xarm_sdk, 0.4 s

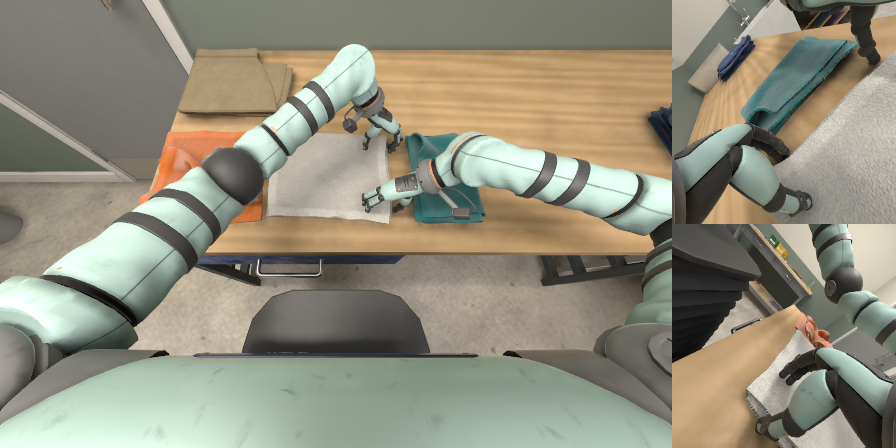R 379 -107 821, 0 14 -99, 0 99 14, 53, tips 13 7 104, 18 72 105, 3 72 105. L 553 -111 820, -1 10 -99, 0 99 10, 51, tips 12 -7 105, 18 -71 105, 3 -71 105. Base. Head 0 57. Camera 157 -2 1284, 37 0 -93, 0 -100 0
right.set_servo_cartesian([379.2, -106.8, 820.8, 171.9, -0.1, 179.8])
right.set_gripper_position(555)
right.move_thumb(12.5, 6.8, 104.5)
right.move_index(17.8, 72.0, 105.4)
right.move_middle(3.3, 72.0, 105.1)
left.set_servo_cartesian([553.3, -110.7, 820.1, 174.1, -0.3, 180.0])
left.set_gripper_position(537)
left.move_thumb(12.5, -7.4, 104.7)
left.move_index(18.1, -70.8, 105.2)
left.move_middle(3.3, -71.0, 105.5)
base.move(0.0, 0.0, 0.0)
head.move(0.0, 57.3)

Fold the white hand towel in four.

right.set_servo_cartesian([379.3, -106.7, 819.5, 171.9, -0.1, 179.8])
right.set_gripper_position(560)
right.move_thumb(12.6, 7.0, 104.5)
right.move_index(17.7, 71.8, 105.4)
right.move_middle(3.3, 71.5, 105.1)
left.set_servo_cartesian([553.8, -110.0, 818.4, 174.1, -0.3, 180.0])
left.set_gripper_position(542)
left.move_thumb(12.5, -7.8, 104.6)
left.move_index(18.1, -70.2, 105.2)
left.move_middle(3.3, -70.4, 105.5)
base.move(-0.1, 0.0, 0.0)
head.move(-0.1, 57.2)
